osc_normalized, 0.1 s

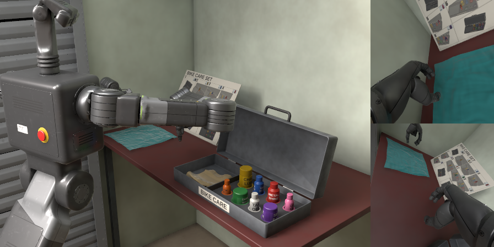R 492 -141 124, 7 4 -100, 83 55 8, 46, tips 15 16 124, 24 77 125, 6 78 126, -10 40 66, -21 39 59. L 652 268 79, 7 -2 -100, -100 -4 -7, 46, tips 15 -17 124, 23 -77 125, 7 -78 125, -10 -40 66, -21 -39 59. Base. Camera -780 -1042 736, 77 53 -34, 56 -83 -2

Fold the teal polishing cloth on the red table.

[0.061, 0.136, -0.018, -0.005, 0.013, -0.090, 0.04, 0.000, 0.000, 0.000, 0.000, 0.000, 0.000, 0.000, 0.000, 0.000, 0.000, 0.000, 0.000, 0.000, 0.000, 0.000, -0.001, 0.004, -0.019, 0.001, 0.007, 0.000, 0.04, 0.000, 0.000, 0.000, 0.000, 0.000, 0.000, 0.000, 0.000, 0.000, 0.000, 0.000, 0.000, 0.000, 0.000, 0.000, 0.000, 0.000, 0.000]
